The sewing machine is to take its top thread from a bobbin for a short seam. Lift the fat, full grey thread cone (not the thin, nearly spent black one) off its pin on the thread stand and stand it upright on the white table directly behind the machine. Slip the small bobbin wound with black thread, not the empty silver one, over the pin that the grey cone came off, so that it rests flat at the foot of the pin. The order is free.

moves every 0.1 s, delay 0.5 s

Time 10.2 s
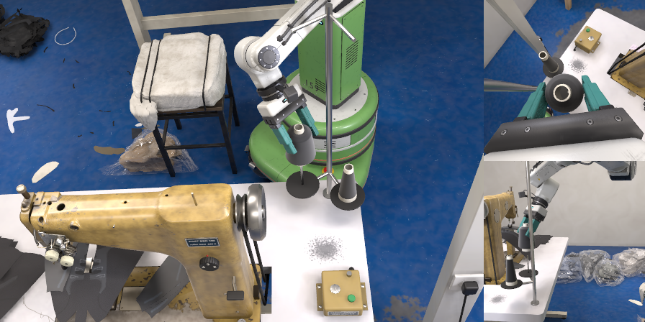C552 R501736443539582458426500432061e540653510

R500490500e500489498
hold
R499499500
hold
hold
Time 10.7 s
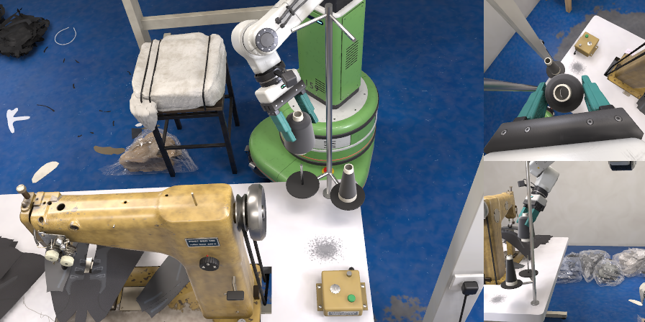C552 R501725443539582458426500432061e540642510

hold
R496505498499503500500
R491512496499507500500
R485520493500512500500
R481526491500516500500
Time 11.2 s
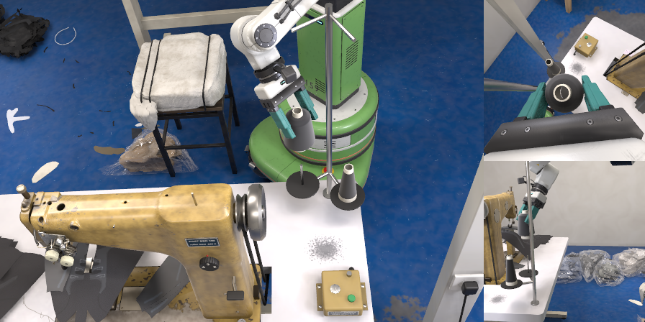C552 R500723443539582458426500432061e540640509

R479530490500519500500
R477531490500519500500
R477531490500519500500
R477532490500519500500
R477532491500519500500
